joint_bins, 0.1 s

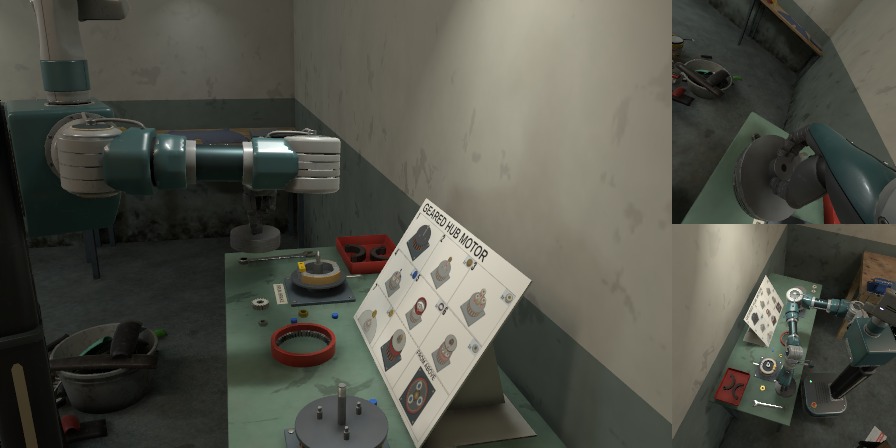R joints 88 23 -99 111 65 -49 33, 441 138 136, 0 0 -100, 43 90 0, 27, tips 15 27 124, 24 68 125, 6 70 125, -10 42 56, -22 42 51. Torso joints 736. Base. Camera -41 -1104 585, 47 82 -32, 87 -50 1

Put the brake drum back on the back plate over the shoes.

131 135 129 120 160 133 81 32 128 128 128 128 128 128 128 128 128 128 128 128 128 128 128 128 128 128 128
